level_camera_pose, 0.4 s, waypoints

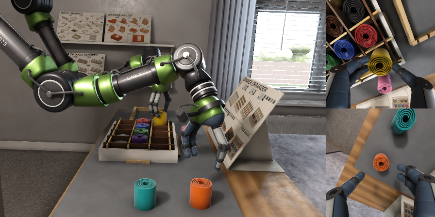R 109 278 642, 0 100 0, -60 0 80, 72, tips 0 -45 145, 12 44 147, -12 44 147. L 0 300 1152, 0 100 -1, 57 1 82, 48, tips 0 33 145, 12 -32 146, -12 -32 147. Base. Camera 415, 1 24 97, 100 -4 0
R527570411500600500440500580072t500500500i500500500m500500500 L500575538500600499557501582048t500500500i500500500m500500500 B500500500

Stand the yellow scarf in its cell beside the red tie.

R527570411500600500439500579072 L500583538500600500557500582033t500486496i500513497m500514497
